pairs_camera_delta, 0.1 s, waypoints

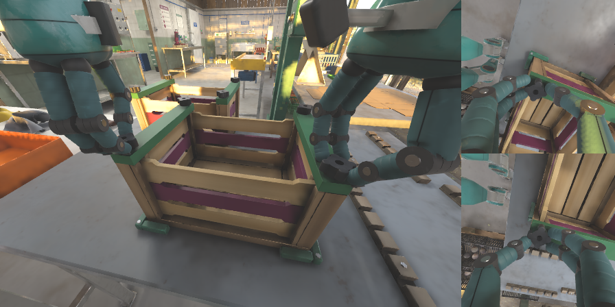R 125 9 166, -1 81 59, -13 -59 80, 21, tips 0 -18 145, 12 22 147, -12 19 146. L -152 -24 210, 0 80 60, -16 -59 79, 22, tips 0 19 144, 12 -19 146, -12 -22 146. Base. Head 10 36. Camera 296, 0 -81 -59

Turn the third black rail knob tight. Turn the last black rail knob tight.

R: position x=+0 y=+0 z=+0 rotation rx=+0.0 ry=+2.7 rz=+2.0 grip=-21 thumb thumb_x=+0 thumb_y=+10 thumb_z=-4 index index_x=+0 index_y=-11 index_z=-3 middle middle_x=+0 middle_y=-6 middle_z=-3 | L: position x=+0 y=+0 z=+0 rotation rx=+0.0 ry=+2.5 rz=+1.8 grip=-3 thumb thumb_x=+0 thumb_y=-1 thumb_z=+0 index index_x=+0 index_y=+1 index_z=+0 middle middle_x=+0 middle_y=+3 middle_z=+0 | base forward=+0 left=+0 turn_left=+0.0 | head pan=-0.3 tilt=-0.1
